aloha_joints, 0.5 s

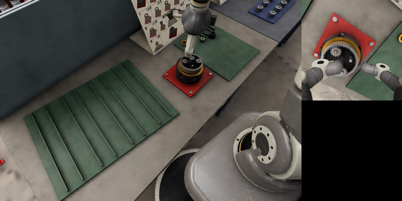R joints 36 22 15 117 -21 49 23, 491 -182 142, 0 0 -100, 62 -79 0, 31, tips 0 -28 158, 30 124 157, 0 26 161, -30 124 157. Torso joints 813. Base. Camera 137 269 670, 41 -29 -86, -60 -80 -2
[0.623, 0.382, 0.258, 2.040, -0.369, 0.862, 0.401, 0.21, 0.000, -0.028, 0.158, 0.030, 0.124, 0.157, 0.000, 0.026, 0.161, -0.030, 0.124, 0.157, 0.813, 0.000, 0.000, 0.000]

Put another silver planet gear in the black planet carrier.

[0.594, 0.587, 0.077, 1.781, -0.297, 0.905, 0.900, 0.21, 0.000, -0.029, 0.158, 0.030, 0.124, 0.158, 0.000, 0.027, 0.161, -0.030, 0.124, 0.157, 0.813, 0.000, 0.000, 0.000]
